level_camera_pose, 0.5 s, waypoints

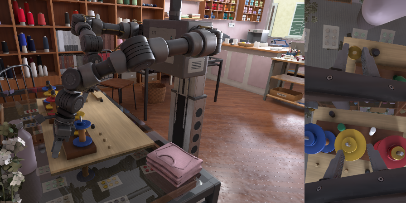R -332 370 899, -29 88 -36, -78 -1 62, 47. L -348 474 669, -30 94 -15, -45 0 89, 27. Base. Camera 548, 1 36 93, 100 -4 0
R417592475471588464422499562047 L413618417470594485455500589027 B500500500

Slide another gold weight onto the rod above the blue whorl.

R403586514473590466421500561047 L421587437470594484453500588000
